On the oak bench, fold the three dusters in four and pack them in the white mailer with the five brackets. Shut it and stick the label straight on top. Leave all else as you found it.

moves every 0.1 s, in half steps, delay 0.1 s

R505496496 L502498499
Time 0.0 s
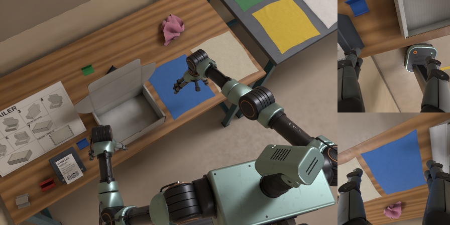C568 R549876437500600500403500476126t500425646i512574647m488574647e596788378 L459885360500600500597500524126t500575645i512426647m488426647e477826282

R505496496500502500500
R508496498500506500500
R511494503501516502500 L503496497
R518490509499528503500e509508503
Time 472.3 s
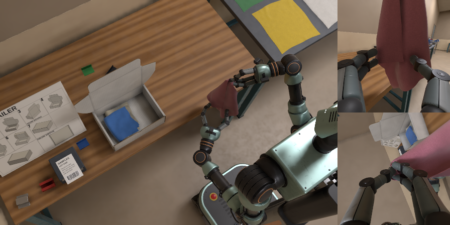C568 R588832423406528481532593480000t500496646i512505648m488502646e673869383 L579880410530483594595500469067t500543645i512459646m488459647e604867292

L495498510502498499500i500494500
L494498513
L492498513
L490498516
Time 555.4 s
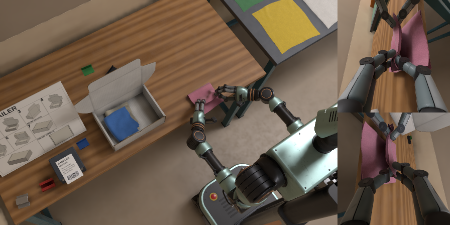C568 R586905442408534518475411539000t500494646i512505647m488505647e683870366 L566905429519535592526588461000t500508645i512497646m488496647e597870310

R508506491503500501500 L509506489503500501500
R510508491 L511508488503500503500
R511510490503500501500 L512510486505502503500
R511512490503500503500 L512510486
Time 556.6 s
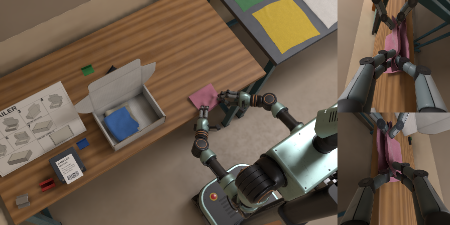C568 R590911438407531520477409534000t500494646i512505647m488505647e687870363 L571911424519530593523591466000t500508645i512497646m488496647e601869305

hold
R501496497i500482490 L499496498m500518491
R501494497t500515491i500489494m500490494 L499494498t500487493i500508495m500510494
Rt500499497i500503498m500503498 Lt500501498i500495499m500496498
R500494500t500487499i500513499m500512499 L501496497t500511500i500485500m500487499
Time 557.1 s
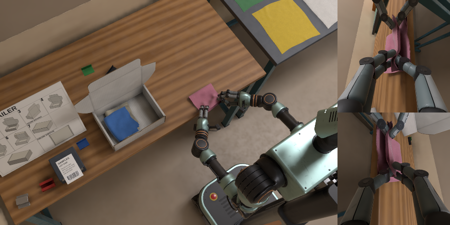C568 R590910438407531520477409534000t500494646i512506647m488506646e687870363 L570910424519530594523591466000t500508645i512496646m488494647e601869305

Rt500485500i500514500m500514500 L501496497t500514501i500484501m500485500
R501494497t500487501i500513501m500513501 L501494497i500487501m500487501
R508496493t500495500i500506500m500506500 L505496490t500505500i500494500m500494500
R515496487t500499500m500501500 L508496479t500501500i500499500m500499500
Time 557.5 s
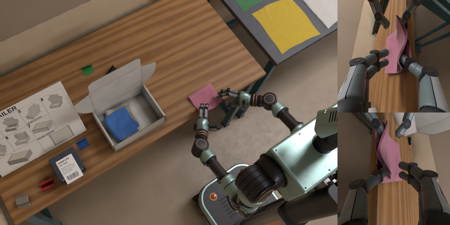C568 R591909438407531520477409534023t500479645i512519647m488520646e688869363 L571909423519530593523591466023t500521646i512481647m488480647e602869304

R525494481 L510492459
R536492475i500499500 L507488443497498499500
R546494472504506501500 L493478429491492499500
R548496474508514499500 L478466425485486499500
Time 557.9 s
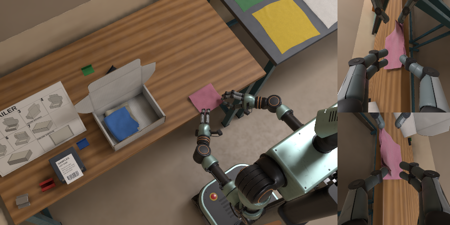C568 R597908434407531522477409534023t500480645i512519646m488519646e694868357 L571907412517533593524590464023t500521645i512481647m488481646e604867294

R549498477510520497500 L464456428480484498500
R548498484511522496500 L452454436480484498500
R546502491512522498500 L445452447479484501500
R542502499512522498500 L441452456478482503500
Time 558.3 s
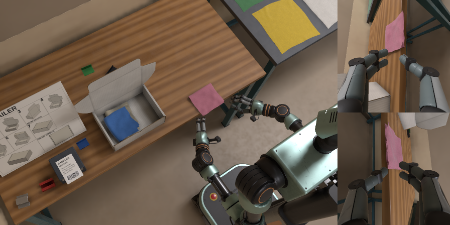C568 R606908430412531535480407530023t500480645i512519646m488519646e699865348 L563900399508544589528585455023t500521645i512481647m488481646e602865283

R540502508510524499500 L441452462478480503500
R538504513510524499500 L439452463478480503500
R537506515510524499500 L438448464476480504500
R535508518510524499500 L434446467477480506500
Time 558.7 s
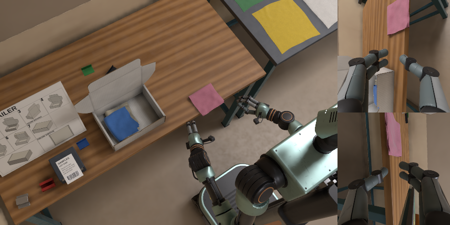C568 R615909432419528552483405526023t500480645i512519646m488519646e702862342 L550890391496558581533577446023t500521645i512481647m488481646e589862273

R538512519510524497500 L433446469478480505500
R538514521510522497500 L434448473478480503500
R536514520510520497500 L438448478478482503500
R532512519508518499500 L446454484482484504500
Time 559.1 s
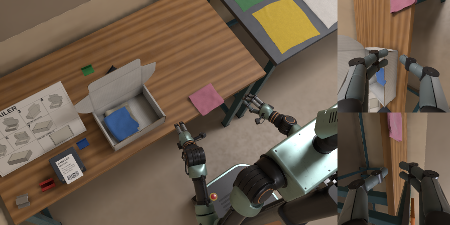C568 R624912437430525567486403522023t500480645i512519646m488519646e703860340 L534878384482572567539568438023t500521645i512481647m488481646e560855270

R523508513506514498500 L461466490489488504500
R516504510504510499500 L475478494492492502500
L491490497
R504500501
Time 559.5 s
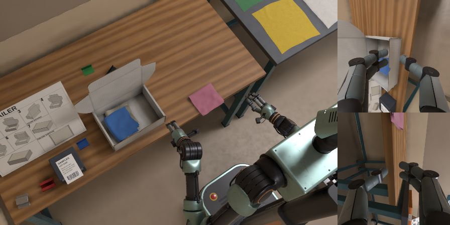C568 R627914440436524573486403520023t500480645i512519646m488519646e703860340 L528873383477576561542565436023t500521645i512481647m488481646e551851271

hold
hold
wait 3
L503500501
hold
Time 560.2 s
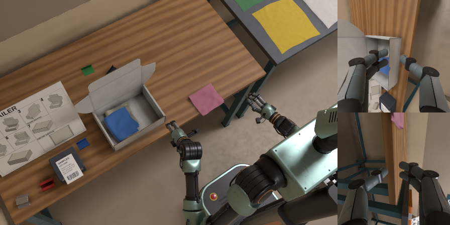C568 R627914440436524573487403520023t500480645i512519646m488519646e703860340 L528873383477576561542565436023t500521645i512481647m488481646e551851271

L503498501
hold
hold
B500504500
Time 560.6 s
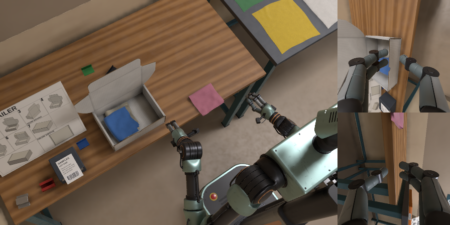C568 R627914440436524573487403520023t500480645i512519646m488519646e703860340 L528873383477576561542564436023t500521645i512481647m488481646e552852272

B500514500
B500529500
B500544499
B500554499
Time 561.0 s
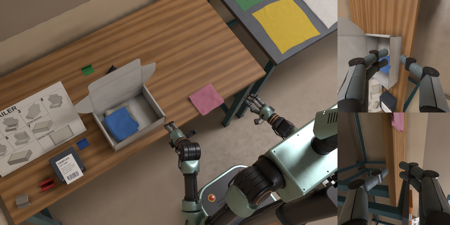C568 R624914437435524573487403520023t500480645i512519646m488519646e698860336 L525873381476576561542565436023t500521645i512481647m488481646e547852269

B500559499
B500560500
B500556499
B500546499
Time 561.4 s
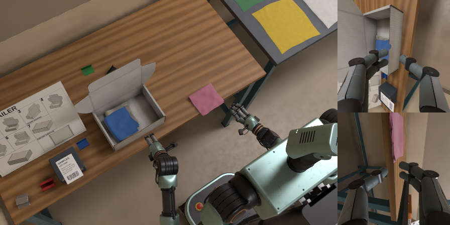C568 R603913423436524573487403520023t500480645i512519646m488519646e678860323 L503874366477576561542565436023t500521645i512481647m488481646e527852256

B500534499
B500519500
hold
hold
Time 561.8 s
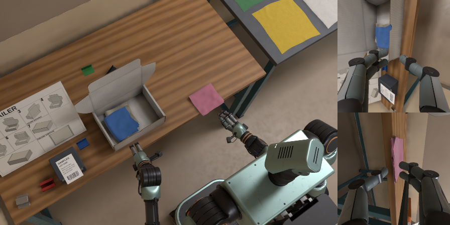C568 R590913415436524573486403520023t500480645i512519646m488519646e666860315 L490874358478576562542565436023t500521645i512481647m488481646e515852248

hold
hold
hold
hold
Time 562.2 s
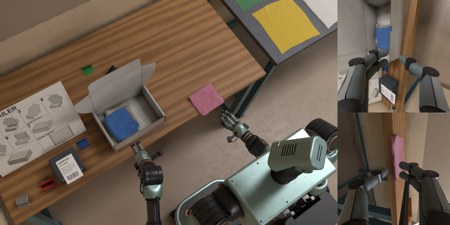C568 R591914416436524573487403520023t500480645i512519646m488519646e666860315 L492873359477576561542565436023t500521645i512481647m488481646e514852248

hold
hold
hold
R499500503t500491500i500509500m500509500
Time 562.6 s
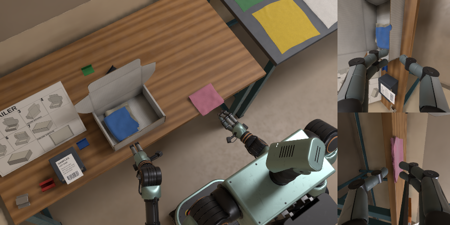C568 R591914415436524573487403520023t500480645i512519646m488519646e666860315 L491873359477576561542565436023t500521645i512481647m488481646e514852247

R496502506t500485500i500515500m500515500
R491504511503502501500t500487500
R489506516
R484510522503502501500
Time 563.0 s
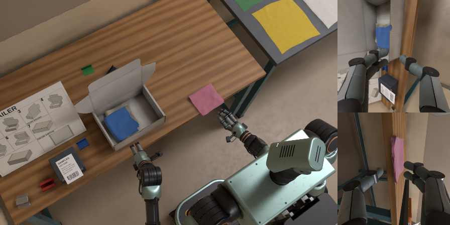C568 R590914416436523573487403519046t500467646i512530646m488531646e665861316 L491873359477576561542565436023t500521645i512481647m488481646e514852247

R483510525503502501500
R482510527503502501500i500501500
R482510527503502501500
R482510529
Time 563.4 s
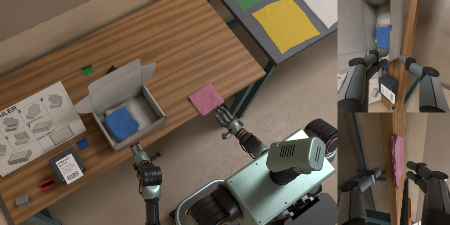C568 R585917422437521575488402517052t500465646i512534646m488534646e660865322 L491873359477576561542565436023t500521645i512481647m488481646e514852247

R482508529
R482506529
R482508527
R488512521
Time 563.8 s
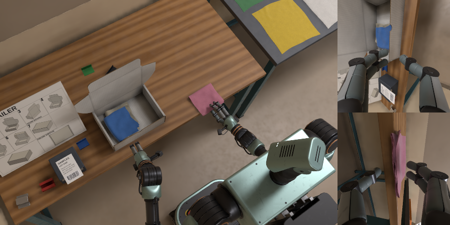C568 R581919428438520575489402517052t500465646i512534646m488534646e656867328 L491873359477576561542565436023t500521645i512481647m488481646e514852247

R492514513
R498514507
R501510502
R500504500
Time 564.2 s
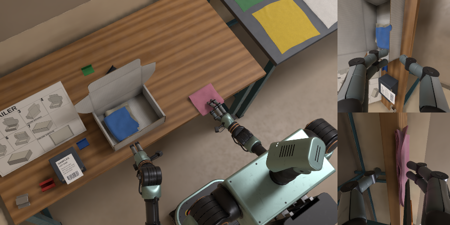C568 R579922431438521575488402517052t500465646i512534646m488534646e654868331 L491873359477576561542565436023t500521645i512481647m488481646e514852247

hold
hold
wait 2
R502500499
R502502499
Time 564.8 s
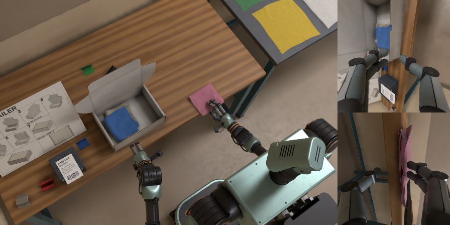C568 R579922431438521575488402517052t500465646i512534646m488534646e654868332 L491873359477576561542565436023t500521645i512481647m488481646e514852247

R502502499
R502502499
R502502499
R504502499
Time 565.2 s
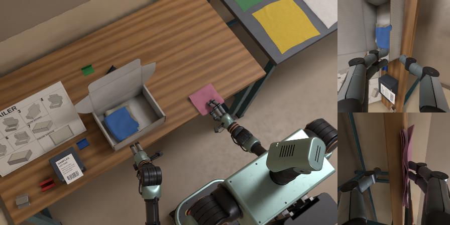C568 R579923431438520575489402517052t500465646i512534646m488534646e654868332 L491873359477576561542565436023t500521645i512481647m488481646e514852247

R505502496
R504502494
R504502494
R506500494i500499500m500498500
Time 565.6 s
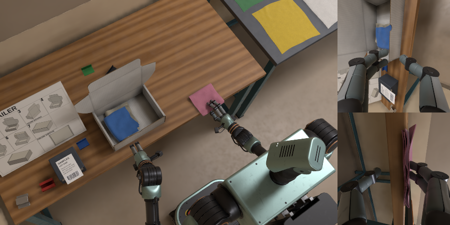C568 R580923431437520575489402517053t500465646i512535647m488535646e654868332 L491873359477576561542565436023t500521645i512481647m488481646e514852247

R508500491
R506502492i500498500
R506500494m500496500
R505500496i500497500
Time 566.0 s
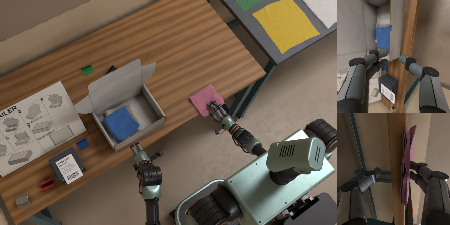C568 R580923429438520575489402517054t500465646i512536647m488536647e655868330 L491873359477576561542565436023t500521645i512481647m488481646e514852247

R505500496
Rm500495500
Ri500496500
hold
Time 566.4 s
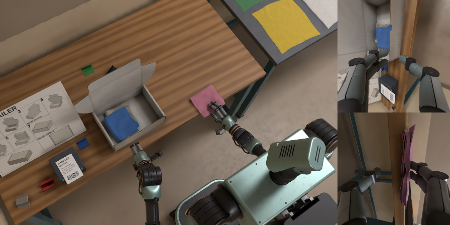C568 R581923429437520575489402517053t500465646i512534647m488535647e655868330 L491873359477576561542565436023t500521645i512481647m488481646e514852247

Rm500494500
Ri500496499
Rm500494499
R501500497
R501498497
R503492495498502501500
R504484492m500495499
R506478492
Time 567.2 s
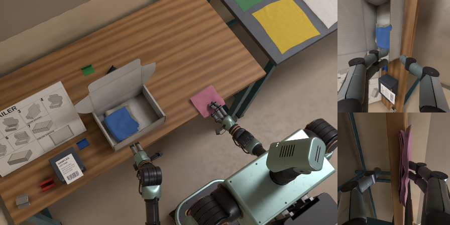C568 R581922428438521576489402518050t500465646i512532646m488532647e655867328 L491873359477576561542565436023t500521645i512481647m488481646e514852247

R506474492i500501500m500499500
R504472494i500502500m500503500
R504470499m500504501
R502472499m500504500
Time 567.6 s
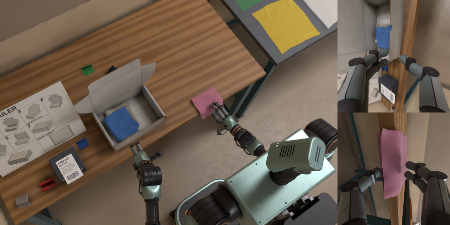C568 R582917427438521576489402518050t500465646i512532646m488531646e657866325 L491873359477576561542565436023t500521645i512481647m488481646e514852247

R502476499
R502482499500500500500m500501500
R502488499
R502492499
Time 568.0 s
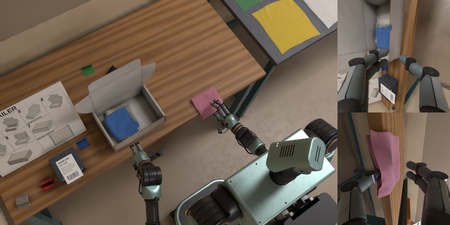C568 R582913427438521576489402518052t500465646i512533646m488534646e658866323 L491873359477576561542565436023t500521645i512481647m488481646e514852247

hold
hold
hold
hold
R499500498497500499500t500506500i500495501m500494500
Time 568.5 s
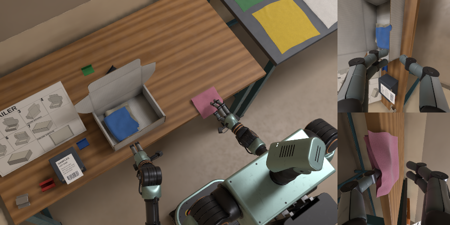C568 R582912427438521576489402518052t500465646i512533646m488534647e658865323 L491873359477576561542565436023t500521645i512481647m488481646e514852247

R500500500494500496500t500512500i500489501m500488500
R500500500494498494500t500512500i500488500m500488500
R502502499494498496500i500492500
R502502499492500496500t500507498i500494498m500495499
